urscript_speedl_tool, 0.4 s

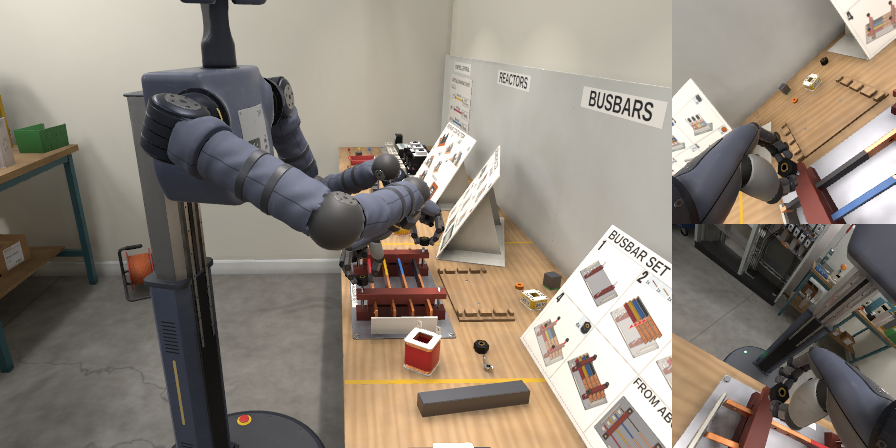R 51 505 987, -2 100 -1, -100 -2 6, 22, tips 16 26 124, 24 63 126, 5 63 125, -10 43 56, -22 42 51. L 232 505 1205, 2 100 1, -100 1 6, 22, tips 16 -28 125, 24 -64 125, 7 -65 126, -10 -43 56, -22 -42 51. Base. Camera 1464, 0 36 93, 100 1 0

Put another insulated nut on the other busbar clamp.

speedl(in_tool([0.000, -0.003, 0.010, -0.01, -0.03, 0.00]), a=5) # right
rq_move(236) # right
set_thumb([0.000, 0.000, 0.000]) # right
set_index([0.000, 0.000, 0.000]) # right
set_middle([0.000, 0.000, 0.000]) # right
set_ring([0.000, 0.000, 0.000]) # right
set_little([0.000, 0.000, 0.000]) # right
speedl(in_tool([-0.001, -0.001, 0.011, 0.02, -0.04, 0.00]), a=5) # left
rq_move(238) # left
set_thumb([0.000, 0.000, 0.000]) # left
set_index([0.000, 0.000, 0.000]) # left
set_middle([0.000, 0.000, 0.000]) # left
set_ring([0.000, 0.000, 0.000]) # left
set_little([0.000, 0.000, 0.000]) # left
set_base([0.000, 0.000, 0.000])
